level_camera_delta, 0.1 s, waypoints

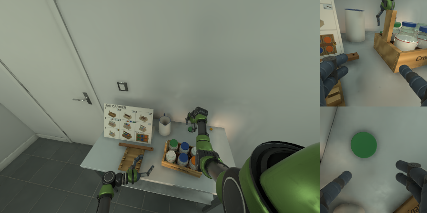R 258 803 649, -1 100 -4, 38 -4 -92, 74, tips 0 -46 146, 12 45 147, -12 45 147. L -92 796 345, 63 21 75, 76 0 -65, 85, tips 0 52 145, 12 -51 147, -12 -50 146. Base. Head -20 41. Camera 878, 0 66 75, 100 0 0

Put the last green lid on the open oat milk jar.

R522515522502500499501t500500500i500500500m500500500 L500500500500499500501t500500500i500499500m500500500 B500500500
